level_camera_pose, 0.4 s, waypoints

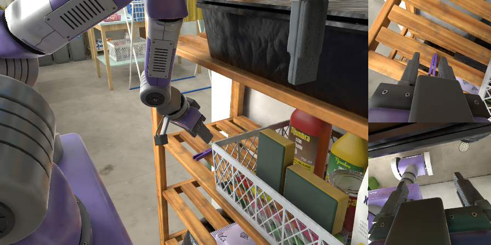R 134 91 251, 0 100 0, 46 0 -89, 94. L 30 410 774, 46 78 43, 67 1 -74, 40. Camera 1313, -2 43 90, 100 4 0
R534523313500600500546500411094 L508602443546578543567501426040

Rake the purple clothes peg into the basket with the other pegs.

L511612442552573544564500423040
